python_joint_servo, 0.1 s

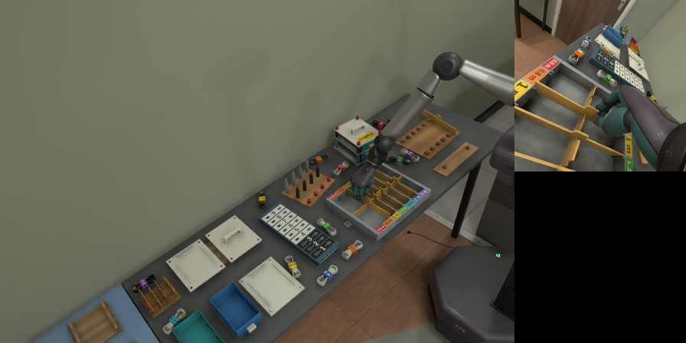R joints -17 76 28 78 45 16 -108, 463 426 52, -4 8 -100, 6 100 7, 0, tips 14 42 124, 23 53 125, 7 54 124, -10 42 56, -22 42 51. Torso joints 826. Base. Camera -277 1386 1298, 63 -41 -66, -63 -77 -12
arm.servo_j([-0.298, 1.327, 0.486, 1.357, 0.786, 0.279, -1.882])
arm.gripper.move(0.000)
arm.move_thumb(0.014, 0.042, 0.124)
arm.move_index(0.023, 0.053, 0.125)
arm.move_middle(0.007, 0.054, 0.124)
arm.move_ring(-0.010, 0.042, 0.056)
arm.move_little(-0.022, 0.042, 0.051)
torso.move(0.826)
base.move(0.000, 0.000, 0.000)

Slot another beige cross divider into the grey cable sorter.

arm.servo_j([-0.295, 1.350, 0.491, 1.345, 0.782, 0.274, -1.894])
arm.move_thumb(0.021, 0.079, 0.102)
arm.move_index(0.019, 0.033, 0.115)
arm.move_middle(0.005, 0.037, 0.113)
arm.move_ring(-0.010, 0.043, 0.056)
